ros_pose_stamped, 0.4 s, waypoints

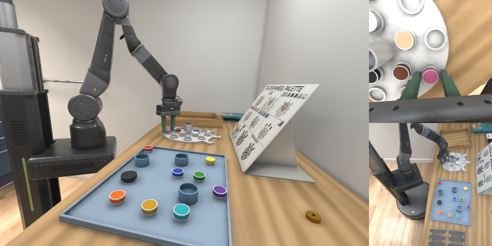R 419 -69 31, 0 0 -100, -93 -37 0, 39. Camera 227 -847 249, 32 92 -22, 95 -32 5
pose: {position: {x: 0.4185, y: -0.0685, z: 0.0307}, orientation: {x: 0.829, y: -0.559, z: 0.002, w: 0.001}}
gripper: {position: 0.0387}

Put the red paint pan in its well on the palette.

pose: {position: {x: 0.3947, y: -0.1081, z: 0.0590}, orientation: {x: 0.830, y: -0.558, z: 0.002, w: 0.000}}
